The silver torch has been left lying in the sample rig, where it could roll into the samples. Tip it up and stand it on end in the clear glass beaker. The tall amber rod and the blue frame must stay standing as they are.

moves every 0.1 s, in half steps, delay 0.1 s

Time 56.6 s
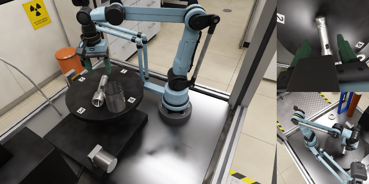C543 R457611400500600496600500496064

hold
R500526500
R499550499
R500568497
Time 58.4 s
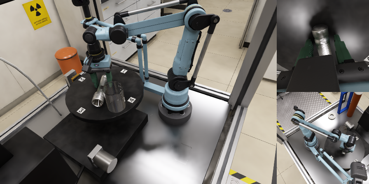C543 R457627400500600496600500496050

hold
R500500500500500500493
hold
R500500500500500500493
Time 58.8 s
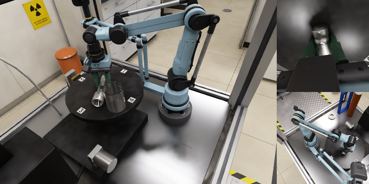C543 R457627400500600496600500496036

hold
R500500500500500500493
hold
hold
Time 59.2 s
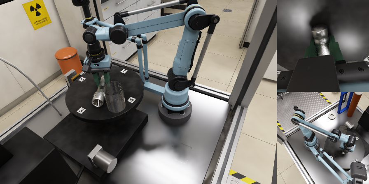C543 R457627400500600496600500496029

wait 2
R489474500501500501500
R476446502506498503500
R465416503514494508500
R465404506525488512500
R466400504530484514500
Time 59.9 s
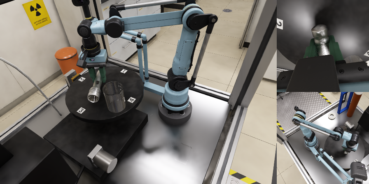C543 R453616401497600502600503499029

R470404503533482517500
R476412497535482518500
R481420491535482518500
R485424481535482518500
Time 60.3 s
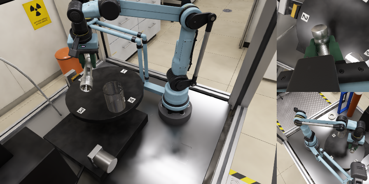C543 R447598401485596524598513512029

R490428475533482517500
R499434469535482518500
R509440467536482517500
R518446465536482517500
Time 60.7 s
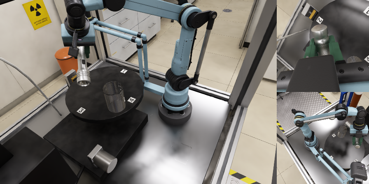C543 R446584396469585543594520528029

R523452467535484516500
R526458466533484517500
R527462465533482517500
R530468465533482517500
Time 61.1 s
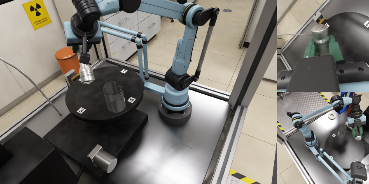C543 R450575389455568558587521544029

R530474465535482516500
R530480465536482517500
R530484465536482517500
R533488465535484518500
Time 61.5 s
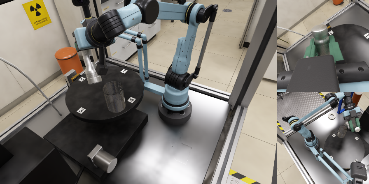C543 R456570382440547565579518559029

R533490465533484517500
R533492468535484516500
R533492470535482516500
R530490476535482516500
